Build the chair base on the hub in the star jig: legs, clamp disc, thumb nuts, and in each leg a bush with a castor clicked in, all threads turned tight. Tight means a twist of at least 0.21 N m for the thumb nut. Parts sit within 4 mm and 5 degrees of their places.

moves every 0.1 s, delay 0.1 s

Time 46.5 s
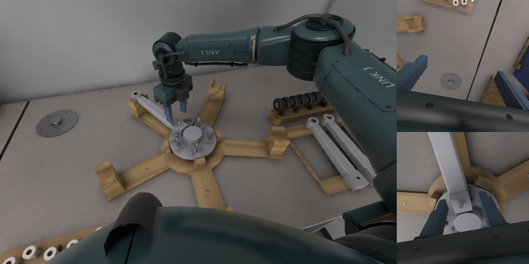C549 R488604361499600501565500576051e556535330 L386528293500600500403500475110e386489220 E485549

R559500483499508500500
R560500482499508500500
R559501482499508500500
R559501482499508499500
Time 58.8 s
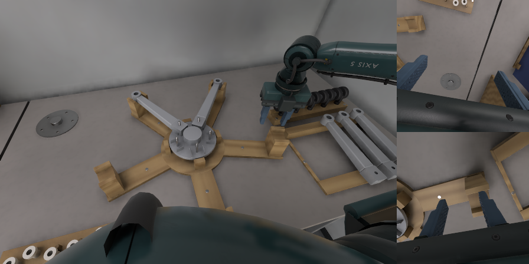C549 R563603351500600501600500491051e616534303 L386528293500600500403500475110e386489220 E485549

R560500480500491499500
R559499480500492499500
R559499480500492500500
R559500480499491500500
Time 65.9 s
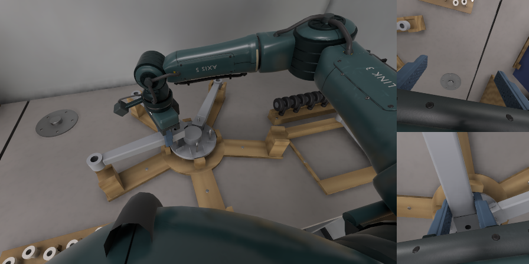C549 R479605336499600500447500585035e554536330 L386528293500600500403500475110e386489220 E485549

R500504500
R500504500
R500505500
R500505500
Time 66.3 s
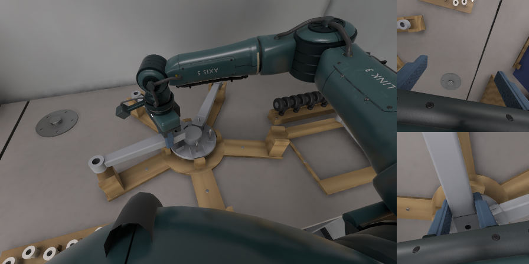C549 R480607336498600500446499584035e554537330 L386528293500600500403500475110e386489220 E485549

R500505500
R500505500
R500506499
R499505499
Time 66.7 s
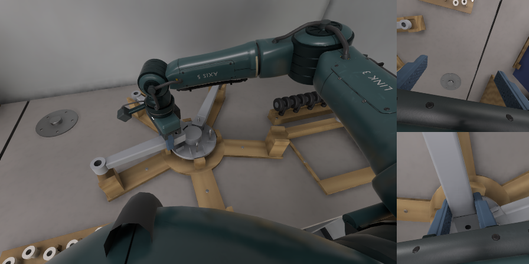C549 R480610336498600500446499584035e554539330 L386528293500600500403500475110e386489220 E485549

R499505500
R500505500
R500505500
R500505500
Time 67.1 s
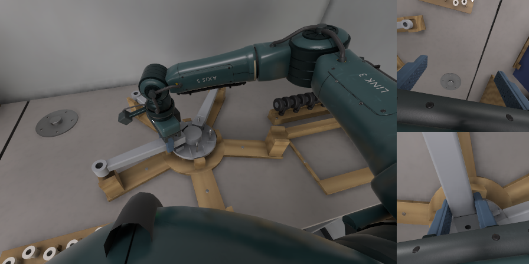C549 R479612336498600500446499584035e553540330 L386528293500600500403500475110e386489220 E485549

R500505500
R500506500
R500505500
R500505500
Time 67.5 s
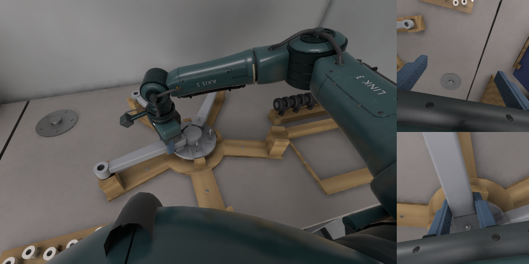C549 R479615336498600500446499584035e553541330 L386528293500600500403500475110e386489220 E485549

R500505500
R500506500
R500505499
R500499500
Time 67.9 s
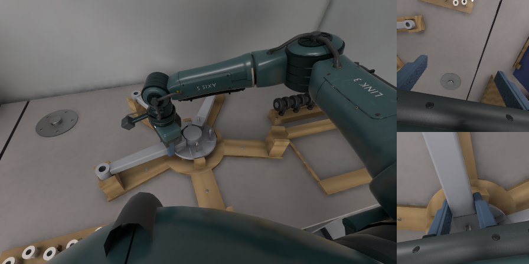C549 R479617337498600500446499584035e553543330 L386528293500600500403500475110e386489220 E485549

hold
hold
R500499499
hold
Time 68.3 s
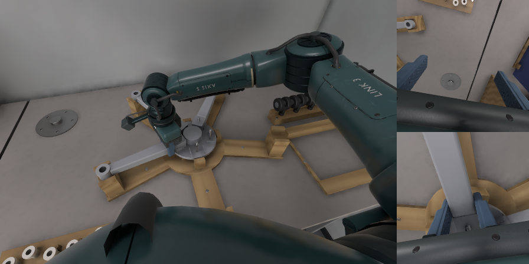C549 R479617337498600500446499584035e553543330 L386528293500600500403500475110e386489220 E485549

hold
R500499500500499500513
R500500499
R500500499500500500500
hold
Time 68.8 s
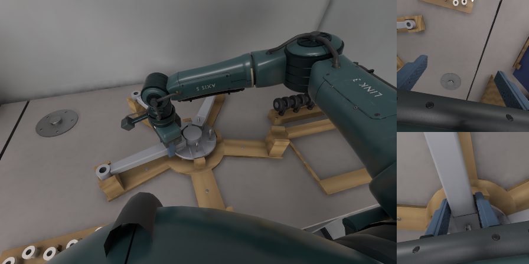C549 R479617336498600500446499584045e553543330 L386528293500600500403500475110e386489220 E485549

hold
R500492500
R500479500
R508468501500502500500
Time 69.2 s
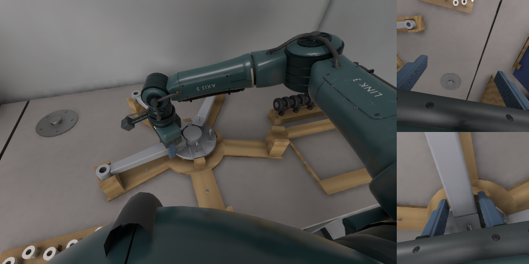C549 R479616336498600500446499584048e553542330 L386528293500600500403500475110e386489220 E485549

R521466500500506500503
R537474499500512500500
R551487498499517499500
R559498498499519499500
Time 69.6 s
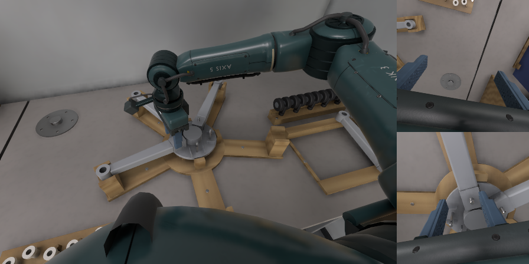C549 R487603336498600501454498589051e563535330 L386528293500600500403500475110e386489220 E485549

R562501498499520499500
R561500497499520500500
R562500497500520500500e557496475
R562500498500520499500
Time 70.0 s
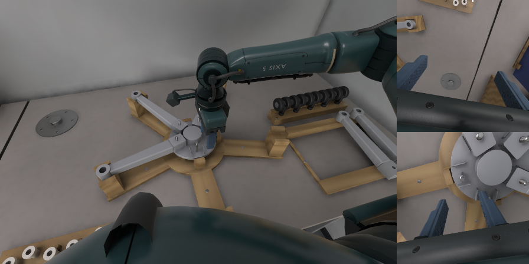C549 R512603335498600500480500598051e587535324 L386528293500600500403500475110e386489220 E485549

R562500498499520499500
R562500498499520499500
R561500498499520499500
R562500498500520499500
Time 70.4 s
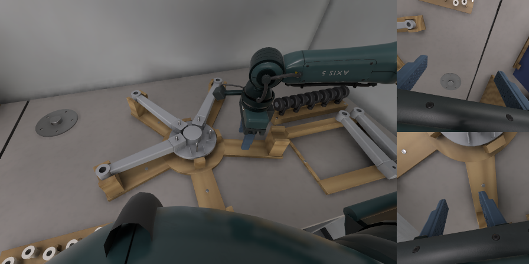C549 R538602335499600500509500600051e609534310 L386528293500600500403500475110e386489220 E485549

R561500498500520499500
R562500498500520499500
R561500498499519500500
R562500498500520500500
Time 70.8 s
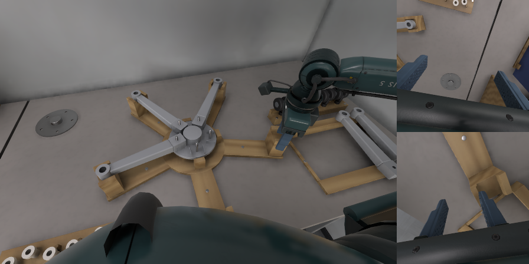C549 R564602334499600500537500593051e625537291 L386528293500600500403500475110e386489220 E485549

R562501498500520499500
R561500499500520499500
R561500499499519499500
R561500498500519499500e505505468
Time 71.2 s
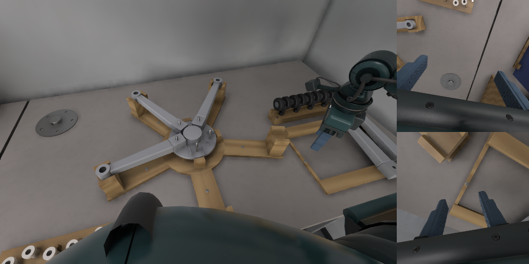C549 R590603333499600500562501578051e633539271 L386528293500600500403500475110e386489220 E485549

R561500498500520499500e504505472
R561500498500520500500e502505479
R561500499500520500500e501504485
R561502499500520499500
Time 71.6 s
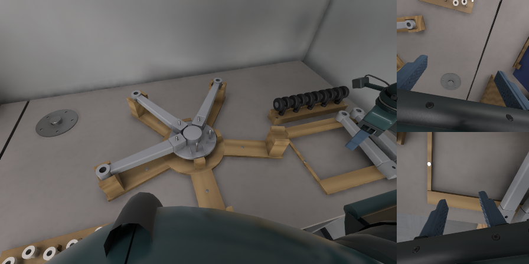C549 R615603332499600500582501558051e634541260 L386528293500600500403500475110e386489220 E485549

R561503498500519499500
R553512498500517499500
R543526499500514499500
R526532500500509499500
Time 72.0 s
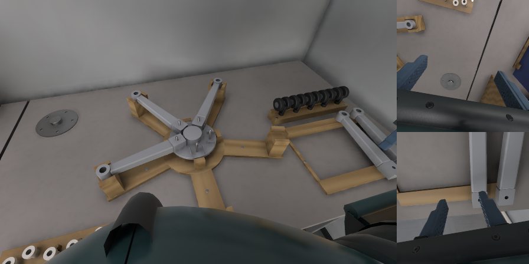C549 R640605331499600500594501533051e635541257 L386528293500600500403500475110e386489220 E485549

R512529500
R503519501
hold
hold
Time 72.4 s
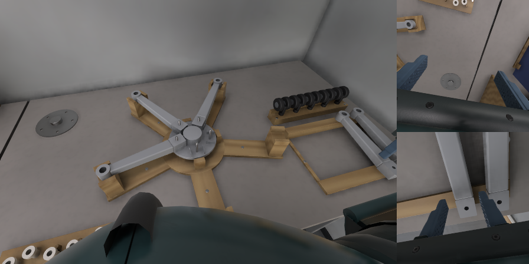C549 R647616331500600499597500526051e634540260 L386528293500600500403500475110e386489220 E485549

R499500500
hold
R499505500
R499512501500501500500e499503504
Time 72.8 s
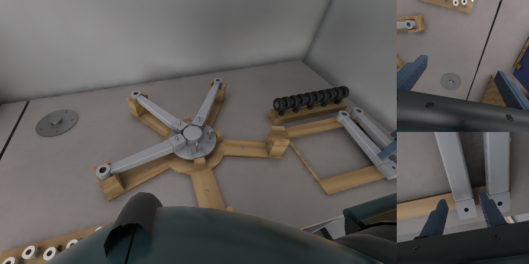C549 R647617331500600500597500526051e634540260 L386528293500600500403500475110e386489220 E485549

R499517501
R500519501
R500519500
R500516500
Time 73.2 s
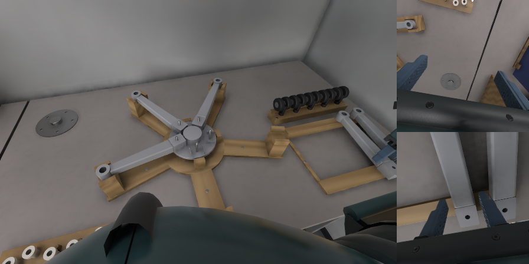C549 R647623332500600500597500525051e634541263 L386528293500600500403500475110e386489220 E485549

R500510500
R500505500
hold
hold
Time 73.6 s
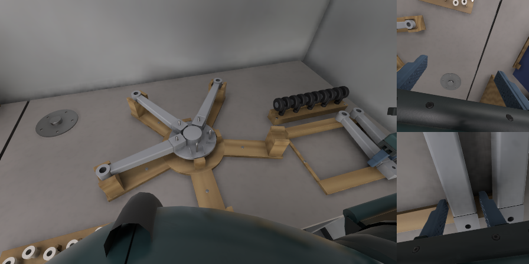C549 R647628332500600500597500525051e634541265 L386528293500600500403500475110e386489220 E485549

R500500500500500500473
hold
hold
hold
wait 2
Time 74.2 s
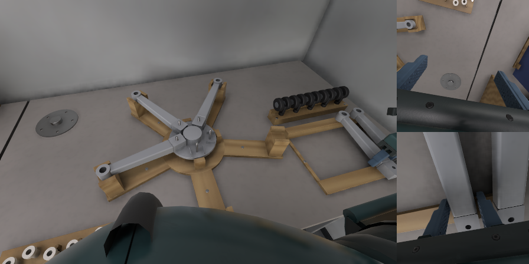C549 R647628332500600500597500525039e634541265 L386528293500600500403500475110e386489220 E485549

hold
hold
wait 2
R500486500
R500470500
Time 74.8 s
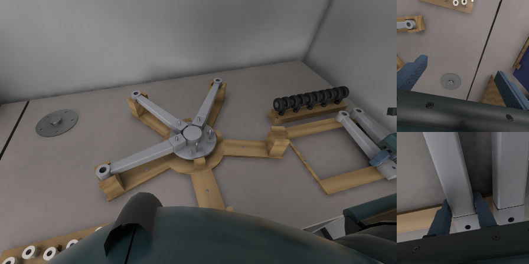C549 R647627331500600500597500525035e634541265 L386528293500600500403500475110e386489220 E485549

R499453501501499500500
R494444500501496499500e502502483
R478449500501486500500e501504484
R460462499500475500500e500505490
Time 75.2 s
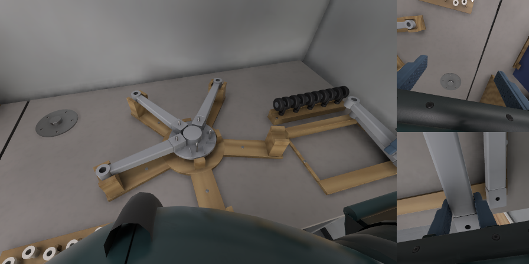C549 R645608331501600500596499529035e635540259 L386528293500600500403500475110e386489220 E485549

R447481499500467500500
R439493499500462500500
R436500498500460501500
R436500498500460501500
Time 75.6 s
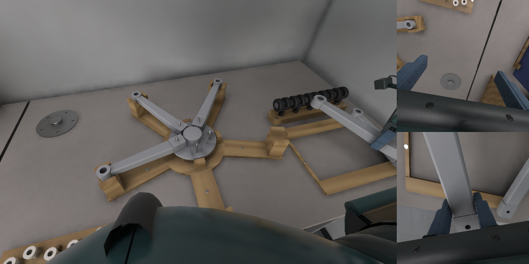C549 R623602331501600500571499571035e635542256 L386529293500600500403500475110e386489220 E485549

R436500498500460501500e499498517
R435500498500460501500e497499524
R436500498500461501500
R436499498499460501500
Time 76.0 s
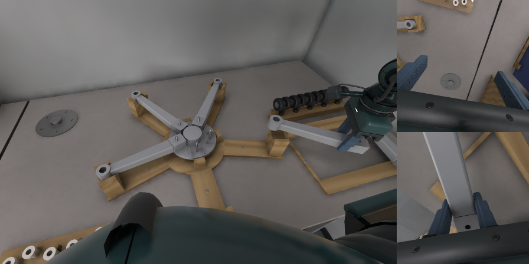C549 R596601330501600501521499598035e634540263 L386528293500600500403500475110e386489220 E485549

R437500497499460501500
R436500498500460501500
R437500498500461501500
R437499498500460501500
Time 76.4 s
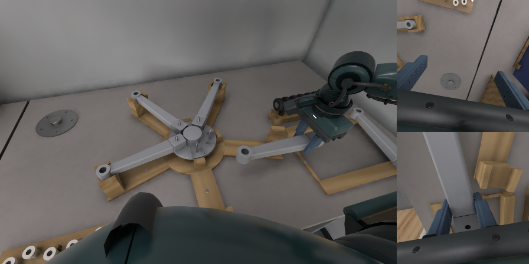C549 R570601329501600501464500593035e630538280 L386528293500600500403500475110e386489220 E485549

R437499498499461501500e468492553
R438499498499461501500e462491552
R437499498500461500500e456492551
R437500498500460500500e452495547
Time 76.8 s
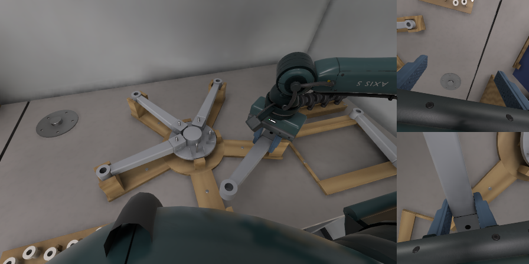C549 R544601328501600501419500558035e617535302 L386528293500600500403500475110e386488220 E485549

R436499499499460501500e446496543
R437500498499460501500e443497537
R440500498500462500500
R446500498500466500500
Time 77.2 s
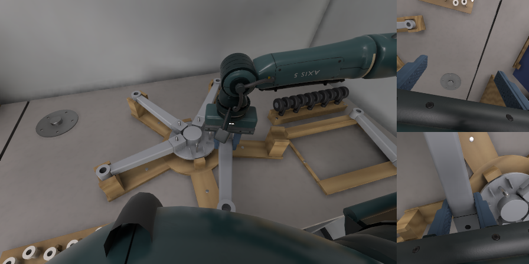C549 R518602327501600501400501504035e594533320 L386528293500600500403500475110e386489220 E485549

R463505499499477501500
R480510499499488501500
R493508500500495501500
R499503500
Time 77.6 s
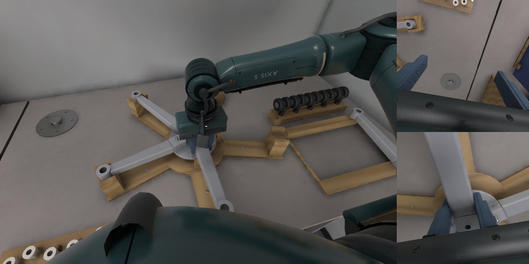C549 R504604327500600501403500475035e578535327 L386528293500600500403500475110e386489220 E485549

hold
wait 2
R501501500
R501503500
R501504500
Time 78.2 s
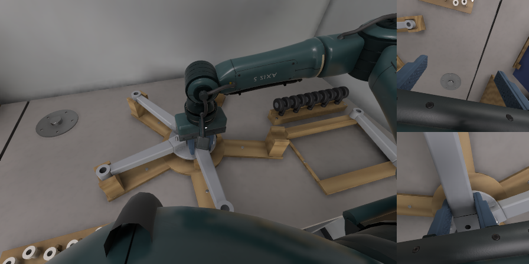C549 R504605327500600501403500475035e578535327 L386528293500600500403500475110e386489220 E485549

R500503500
R500504500
R500505500
R500505500
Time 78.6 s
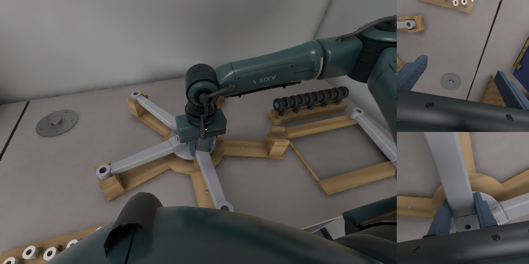C549 R504607327500600501403500475035e578536327 L386528293500600500403500475110e386489220 E485549

R500505500
R500505499
R500505499
R500505499
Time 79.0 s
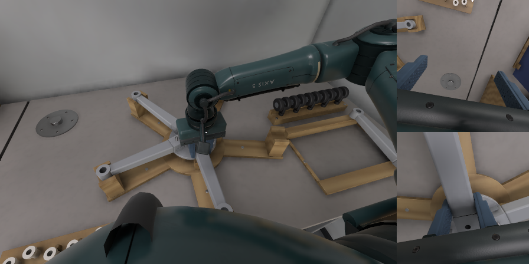C549 R504609327500600501403500475035e578538327 L386528293500600500403500475110e386489220 E485549

R500505500
R500506500
R500506500
R500505500
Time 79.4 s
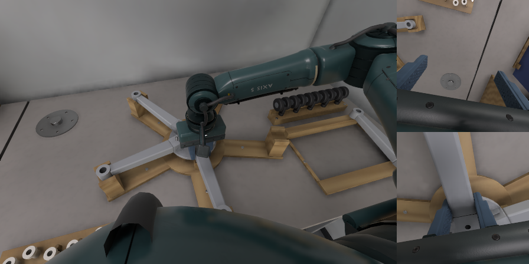C549 R504612327500600501403500475035e578539327 L386528293500600500403500475110e386489220 E485549

R500505500
R500505500
R500505500
R500505500
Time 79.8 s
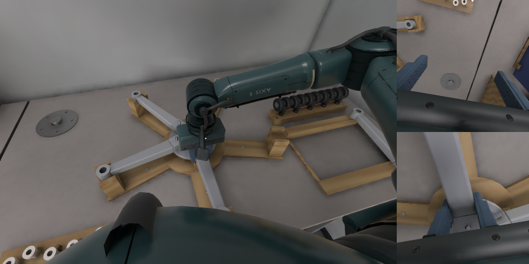C549 R504614327500600501403500475035e577540327 L386528293500600500403500475110e386489220 E485549

R500505499
R500505499
R500505500
R500505500
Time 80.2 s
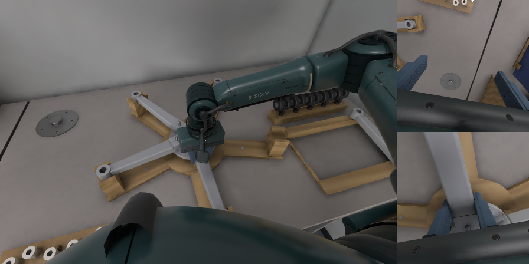C549 R504617327500600501403500475035e577542327 L386528293500600500403500475110e386489220 E485549

hold
R500499500500500500500
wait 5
R500500500500500500513
hold
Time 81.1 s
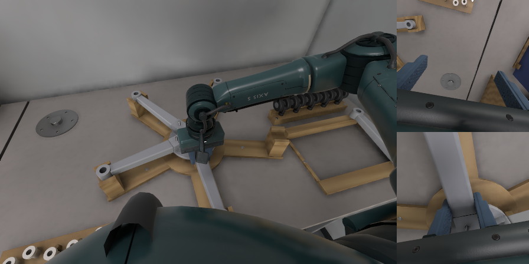C549 R504617327500600501403500475035e577542328 L386528293500600500403500475110e386489220 E485549

hold
hold
hold
R500491500
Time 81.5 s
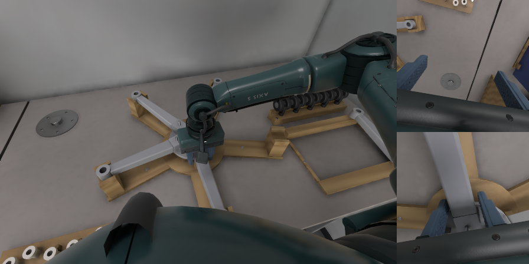C549 R504617327500600501403500475048e577542328 L386528293500600500403500475110e386489220 E485549

R501478500
R508467501501509501500
R518466501500521500503
R531475502500535500500
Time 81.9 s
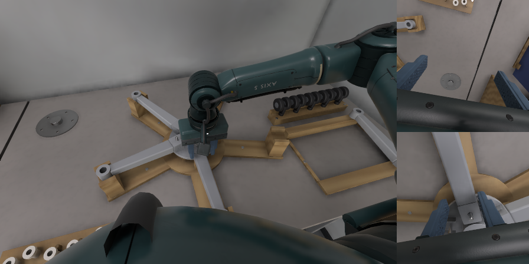C549 R507608327499600501401499483048e579538327 L386528293500600500403500475110e386489220 E485549

R540489502500545500500
R546498502500552500500
R546500502500554500500e542500476
R546500502500554500500e541499473
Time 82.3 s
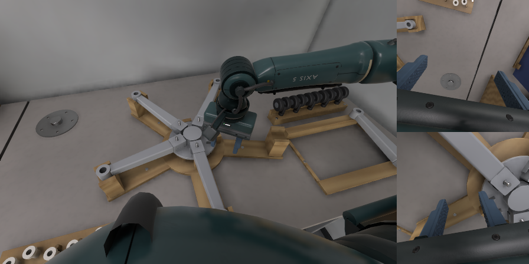C549 R523603328500600501412499547051e595536321 L386528293500600500403500475110e386489220 E485549

R546500502500553500500e540500470
R547501502499554500500e538501467
R547501502499554500500
R546500502500554500500
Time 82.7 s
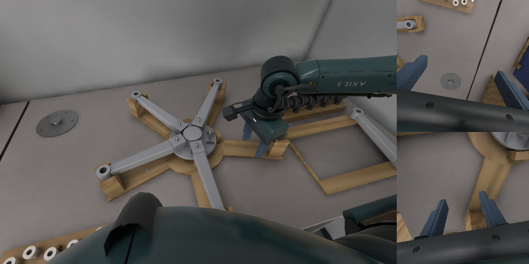C549 R543604329500600501470499595051e611536308 L386528293500600500403500475110e386489220 E485549

R546500502500554500500
R546500503500553500500
R547500503500553500500
R546500503500553500500
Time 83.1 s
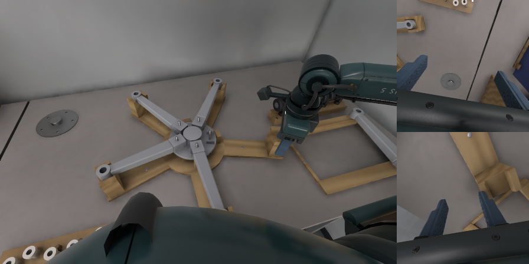C549 R562603330500600501545499589051e624538292 L386528293500600500403500475110e386489220 E485549

R546500502500553500500
R546500503500554500500
R546500503499553500500
R547500503499554500500
